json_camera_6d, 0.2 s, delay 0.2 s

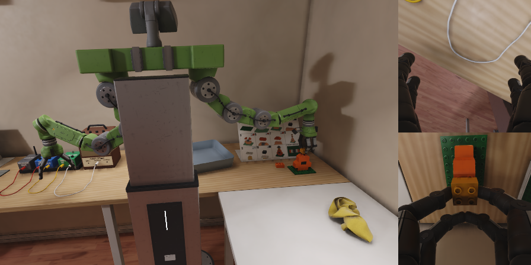R 623 99 1277, 12 93 34, -10 -33 94, 24, tips 19 -19 145, 18 21 146, -18 5 141, -18 -5 140. L -729 199 1142, 4 94 33, 82 -22 53, 126, tips 18 74 147, 18 -74 147, -18 -74 147, -18 74 147. Base. Camera 673, -4 -94 -33
{"right": {"position": [0.623, 0.099, 1.277], "rotation": [-0.988, 0.147, -0.053, -0.099, -0.326, 0.940], "gripper": 0.024, "thumb": [0.019, -0.019, 0.145], "index": [0.018, 0.021, 0.146], "middle": [-0.018, 0.005, 0.141], "ring": [-0.018, -0.005, 0.140]}, "left": {"position": [-0.729, 0.199, 1.142], "rotation": [-0.575, -0.248, 0.780, 0.817, -0.219, 0.533], "gripper": 0.126, "thumb": [0.018, 0.074, 0.147], "index": [0.018, -0.074, 0.147], "middle": [-0.018, -0.074, 0.147], "ring": [-0.018, 0.074, 0.147]}, "base": [0.000, 0.000, 0.000]}

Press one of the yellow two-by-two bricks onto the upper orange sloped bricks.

{"right": {"position": [0.623, 0.103, 1.278], "rotation": [-0.987, 0.149, -0.061, -0.108, -0.325, 0.940], "gripper": 0.009, "thumb": [0.018, 0.014, 0.127], "index": [0.018, -0.027, 0.116], "middle": [-0.018, -0.023, 0.121], "ring": [-0.018, 0.023, 0.121]}, "left": {"position": [-0.728, 0.198, 1.142], "rotation": [-0.575, -0.248, 0.779, 0.817, -0.218, 0.534], "gripper": 0.126, "thumb": [0.018, 0.074, 0.147], "index": [0.018, -0.074, 0.147], "middle": [-0.018, -0.074, 0.147], "ring": [-0.018, 0.074, 0.147]}, "base": [0.000, 0.000, 0.000]}
